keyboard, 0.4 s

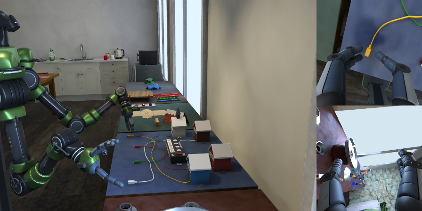R -147 399 869, 86 -12 -49, -10 -99 6, 126, tips 0 -75 146, 12 74 147, -12 74 147. L -185 567 1749, 15 99 6, 35 0 -93, 29, tips 0 24 146, 12 -23 146, -12 -23 146. Camera 622, -1 23 97, 100 2 0

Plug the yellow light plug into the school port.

L> f27 k3 q1 j6
